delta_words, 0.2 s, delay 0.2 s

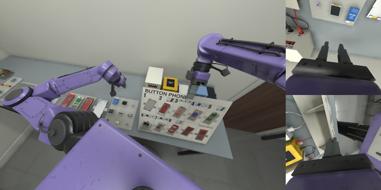R 228 382 252, -12 87 -47, -17 -49 -86, 2. L -140 489 405, 8 93 36, -98 0 21, 33. Base. Head 32 56. Camera 652, 0 83 56, 100 0 0

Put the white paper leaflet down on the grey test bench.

R near 1 tipnear 1 close 2 L right 0 B500500500
